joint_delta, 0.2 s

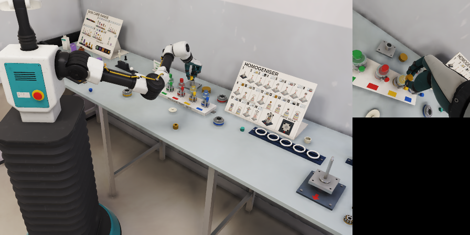R joints 20 63 78 39 -72 35, 448 -680 177, 0 1 -100, 71 -71 -1, 16, tips 15 30 125, 24 60 126, 7 62 125, -10 41 62, -21 40 55. Torso joints 391. Base. Camera -1261 -578 1017, 84 -1 -55, 0 -100 2

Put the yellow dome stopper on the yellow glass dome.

R513484454489528467485t500506498i500498499m500497499r500500500l500500500 B500500500
